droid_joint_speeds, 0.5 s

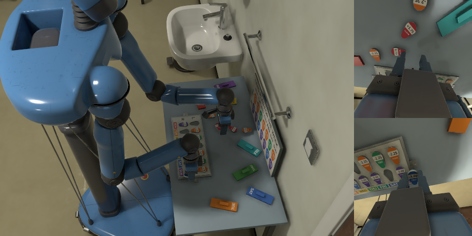R joints -9 -15 125 -1 -110 12, 329 -179 54, 0 -1 -100, -6 -100 1, 27. L joints -22 17 88 0 -105 22, 504 44 51, -1 0 -100, 0 -100 0, 40. Torso joints 659. Base. Camera 243 -974 1440, 3 62 -78, 99 -10 -4

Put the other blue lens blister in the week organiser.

[-0.50, 0.13, -0.19, 0.00, 0.05, 0.41, 0.76, 0.15, 0.57, -0.97, 0.00, 0.41, -0.15, 0.58, 0.000, 0.000, 0.000, 0.000]
